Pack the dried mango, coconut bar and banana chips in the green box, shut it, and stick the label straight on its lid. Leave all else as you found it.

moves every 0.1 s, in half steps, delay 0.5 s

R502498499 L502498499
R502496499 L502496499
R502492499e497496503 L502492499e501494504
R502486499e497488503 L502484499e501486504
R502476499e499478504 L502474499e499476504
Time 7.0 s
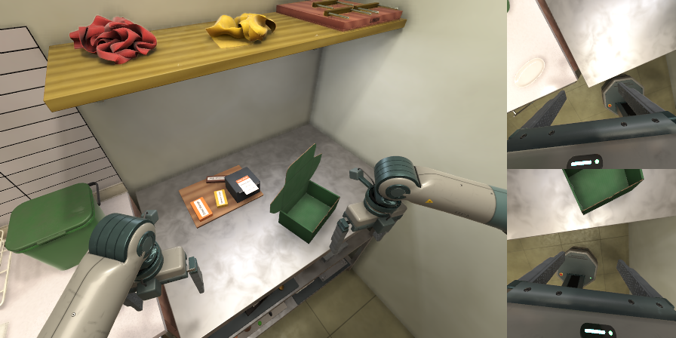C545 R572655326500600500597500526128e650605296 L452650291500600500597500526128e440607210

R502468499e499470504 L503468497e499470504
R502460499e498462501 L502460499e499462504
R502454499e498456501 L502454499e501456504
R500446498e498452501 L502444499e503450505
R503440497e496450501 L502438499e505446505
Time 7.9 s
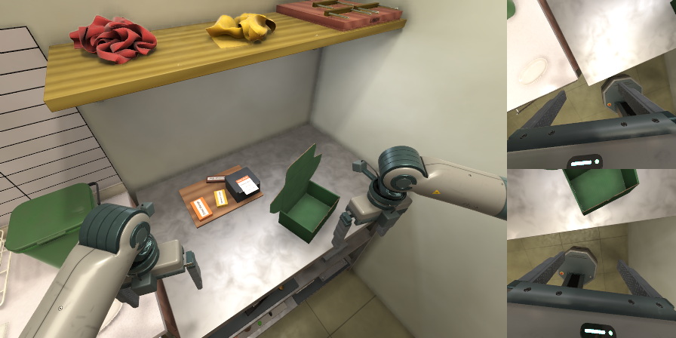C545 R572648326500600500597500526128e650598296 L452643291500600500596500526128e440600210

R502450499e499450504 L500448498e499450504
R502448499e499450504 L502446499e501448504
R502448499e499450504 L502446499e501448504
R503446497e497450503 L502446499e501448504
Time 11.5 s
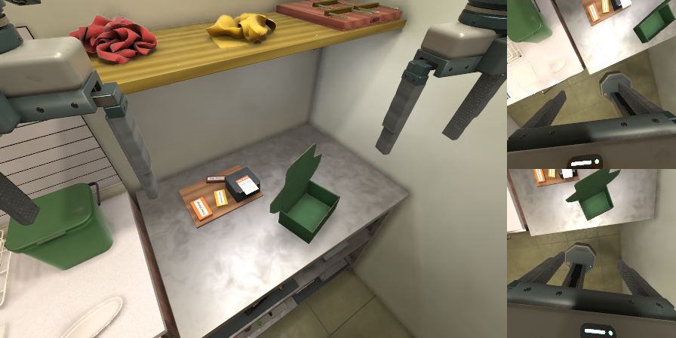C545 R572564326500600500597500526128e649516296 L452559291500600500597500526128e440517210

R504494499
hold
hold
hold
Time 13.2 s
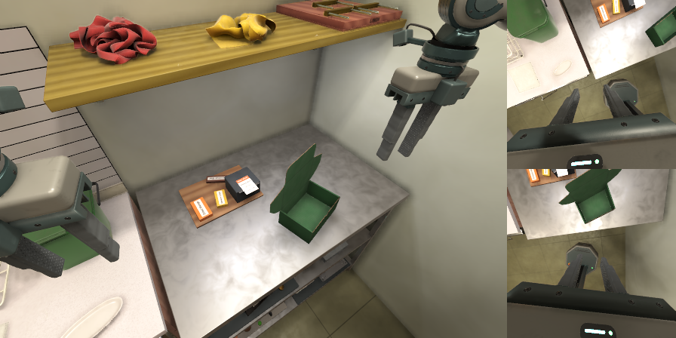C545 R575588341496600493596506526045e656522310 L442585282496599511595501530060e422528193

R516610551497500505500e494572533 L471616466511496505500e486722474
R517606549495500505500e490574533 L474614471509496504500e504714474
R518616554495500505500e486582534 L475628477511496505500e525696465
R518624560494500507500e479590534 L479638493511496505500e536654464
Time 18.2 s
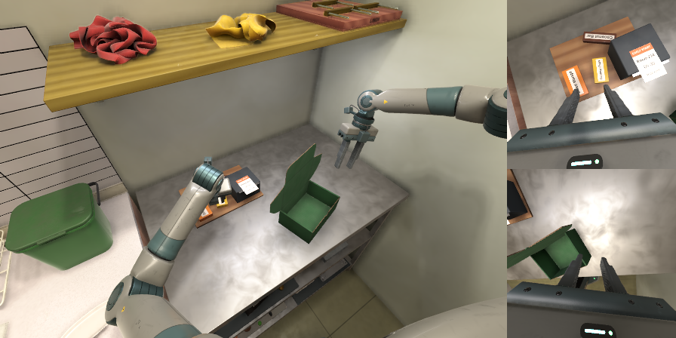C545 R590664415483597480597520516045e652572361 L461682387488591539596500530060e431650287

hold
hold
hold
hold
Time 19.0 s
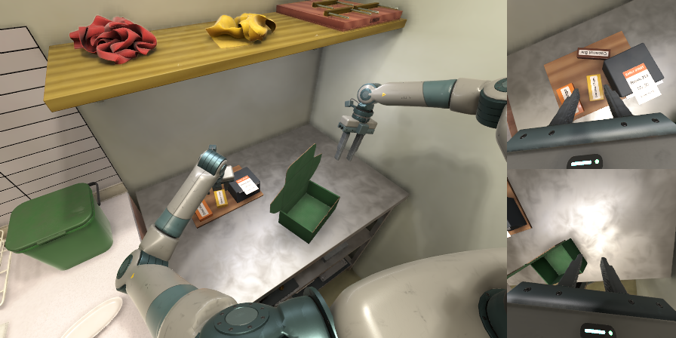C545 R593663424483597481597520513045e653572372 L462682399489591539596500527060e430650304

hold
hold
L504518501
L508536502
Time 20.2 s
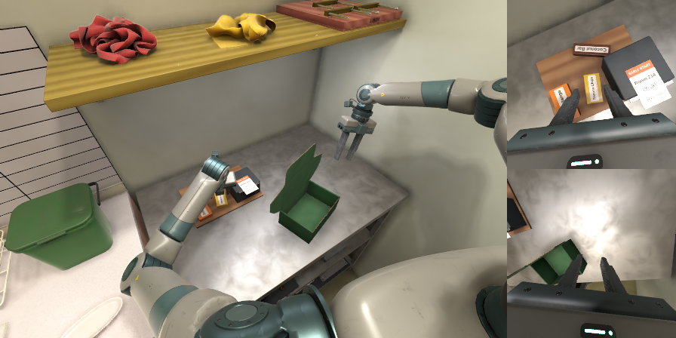C545 R592664425483597481597520513045e653572372 L464692401489591539596500527060e432654303

hold
hold
L500496498500500500497
hold
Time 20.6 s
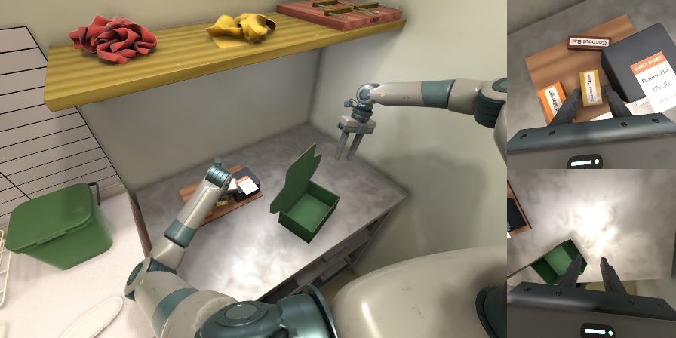C545 R592664425483597481597520513045e653572372 L464701401489591539596500527060e434657301

hold
L500498498500500500497
hold
L500498498500500500497
hold
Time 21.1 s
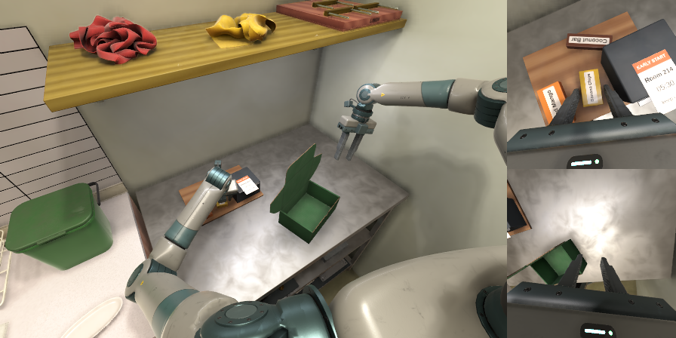C545 R592664425483597481597520513045e653572372 L464702401489591539596500527057e435658300

L500498498500500500497
hold
L500498498500500500497
hold
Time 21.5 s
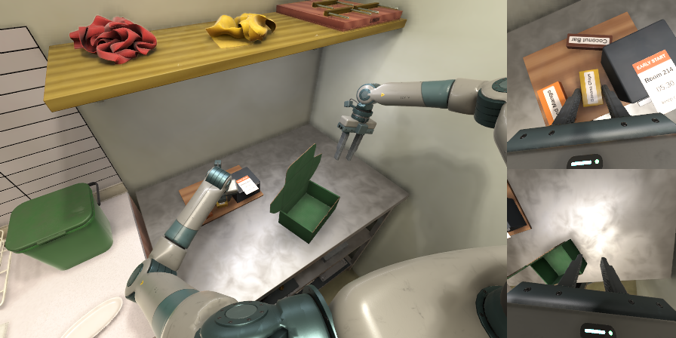C545 R592664425483597481597520513045e653572372 L464701401489591539596500527051e435658300

L500498498500500500497
L501494496
L497470495
L491440487500498500500
L487416468500492500500
L488408439500484500500
L494410406500474500500
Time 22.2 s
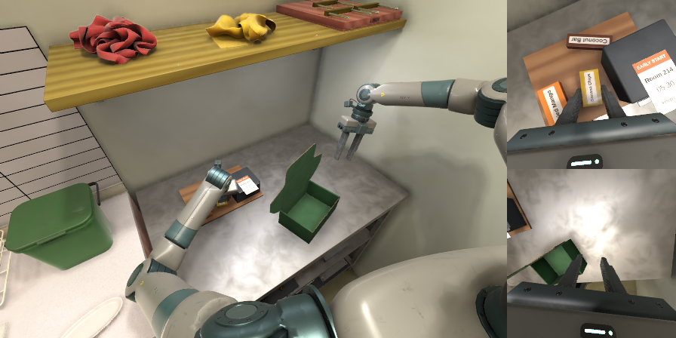C545 R592664425483597481597520513045e653572372 L464701402489591539596500527047e435658300

L505420380500466500500e469484476
L532440370500464502500e464468489
L563460371498466501500e466454512
L588478386498472500500e483454535
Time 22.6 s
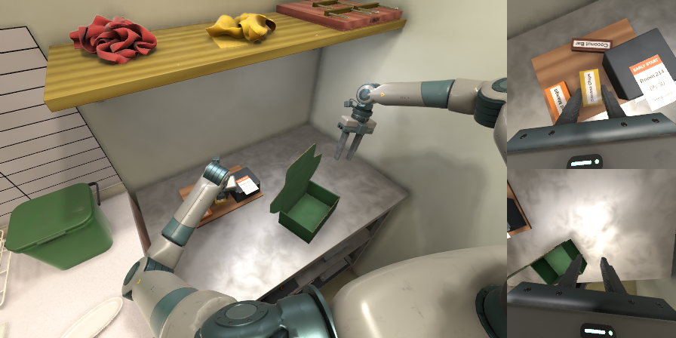C545 R592664425483597481597520513045e653572372 L463694400489591539596500529046e433655301

L599490401498478500500e493444560
L605498410498482500500e500424584
L604500414498482500500e509402607
L606500411499482498500e529392625
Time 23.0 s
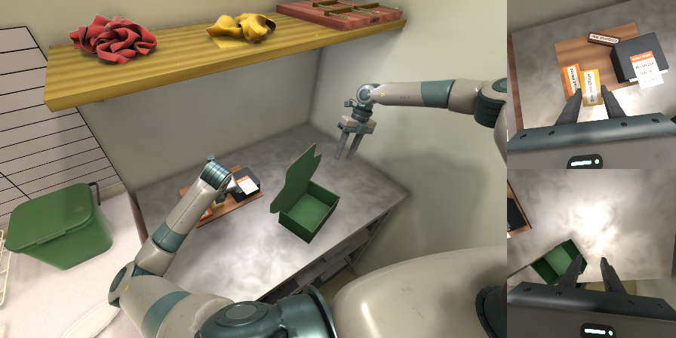C545 R592664425483597481597520513045e653572372 L464679382482591537589499545046e427652296

L612500406497480497500e563390643
L617500401496480499500e602396655
L623500403496480499500e641408654
L629498419496480499500e671418641
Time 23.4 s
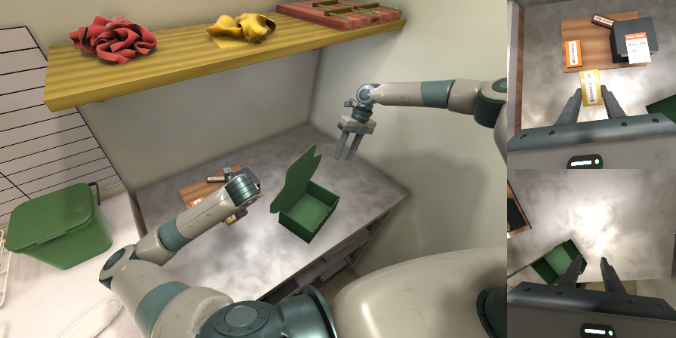C545 R592664425483597481597520513045e653572372 L480677364476591534582500558046e424643305

L636500457496482499500e682410623
L637500505498486500500e674388603
L626502558498490500500e646370575
L610500595e608390547
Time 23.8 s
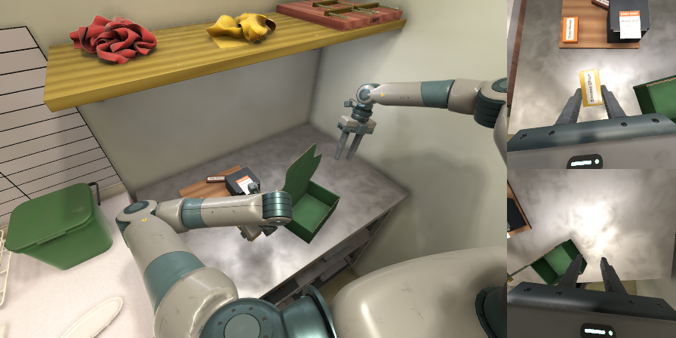C545 R592664425483597481597520513045e653572372 L499677348473591531575499567046e434625329

L601500618
L595500622
L595500624
L594500626
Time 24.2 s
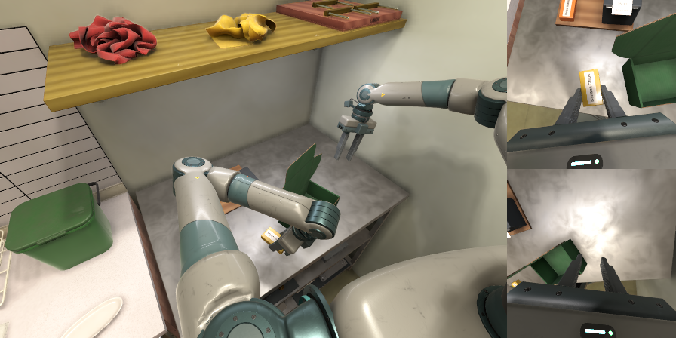C545 R593664425483597481597520513045e653572372 L522677340470591528567500574046e464610352

L594500626e587498507
L590500619e585496505
L574500599
L554500573
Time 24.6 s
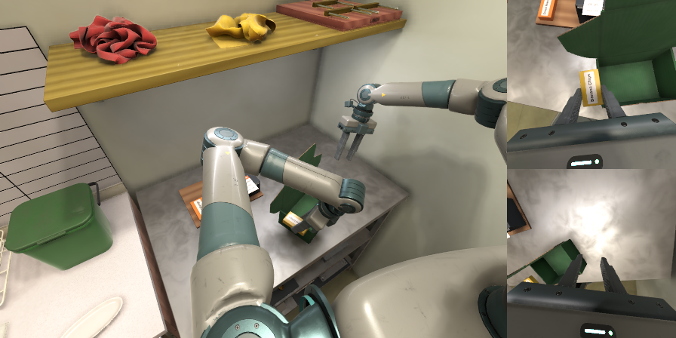C545 R593664425483597481597520513045e653572372 L541678358468591526565501576046e482596358

L529498540
L512498517
hold
hold
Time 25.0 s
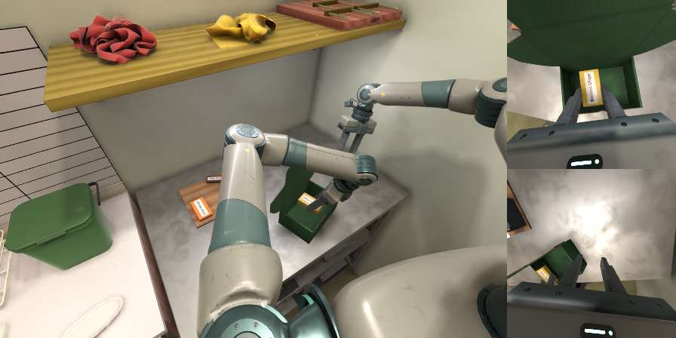C545 R593664425483597481597520513045e653572372 L557678380468591525565501576046e496595360

L499498498
hold
hold
L497498497
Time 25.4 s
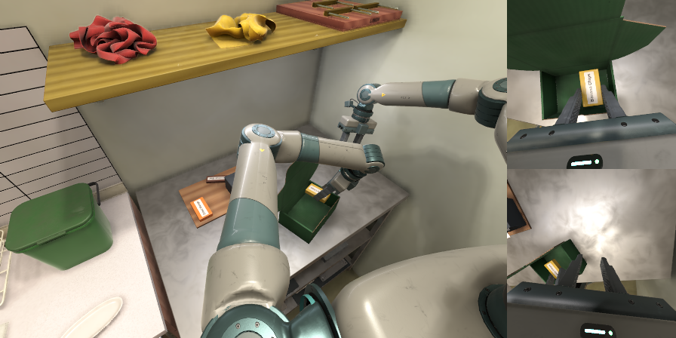C545 R593664425483597481597520513045e653572372 L564678390469591526565501576046e504595360

hold
hold
hold
L496524499
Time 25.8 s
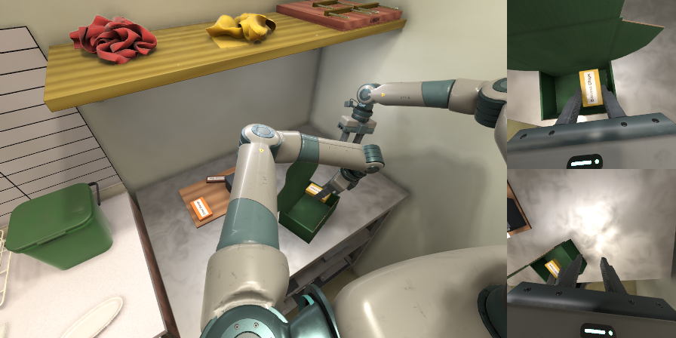C545 R593664425483597481597520513045e653572372 L565678390469591526565500576046e504595360

L494552501
L491582502
L491592502e510556492
L493586502
L496570499502502500500
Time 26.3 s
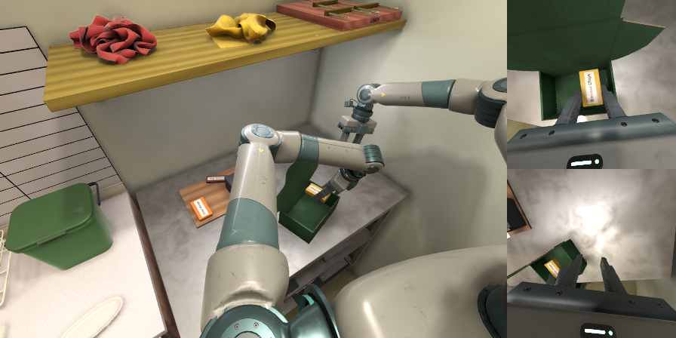C545 R593664425483597481597520513045e653572372 L564678390469591526565500576046e503595360

L497554497
L497542497
L497526497
hold
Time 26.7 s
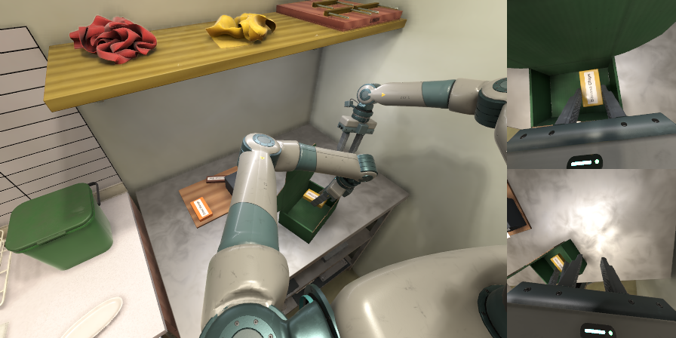C545 R593664425483597481597520513045e653572372 L563690391469591526565500576046e504603359

L499500498
hold
hold
L499498498500500500511
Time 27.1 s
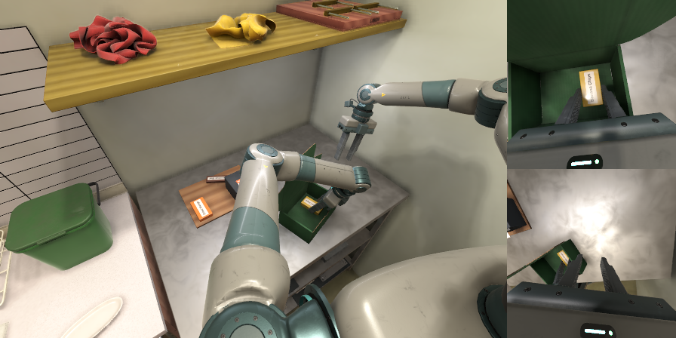C545 R593664425483597481597520513045e653572372 L563702391469591527566500575046e506610358

hold
hold
hold
L499482498
L499456498
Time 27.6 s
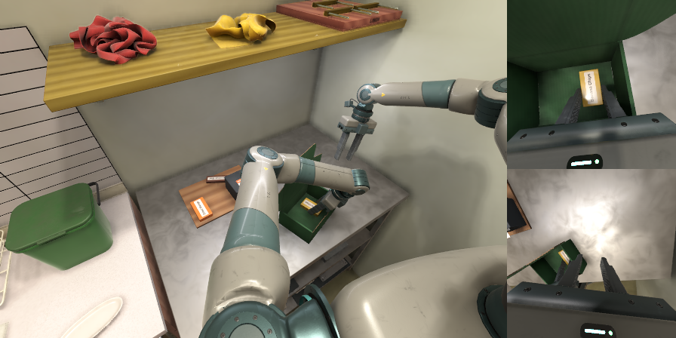C545 R593664425483597481597520513045e653572372 L563703391469591527566500575046e506611357

L498418500e491450510
L499386498e486426513
L487374486500500500513e476422513
L470386464e454426509
L444416437
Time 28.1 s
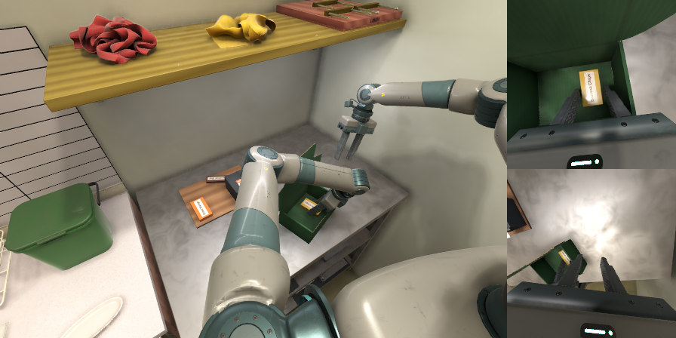C545 R593664425483597481597520513045e653572372 L563703391469591527566500575057e506611357

L421454410
L405482394
L398496386
L396500386e413502487
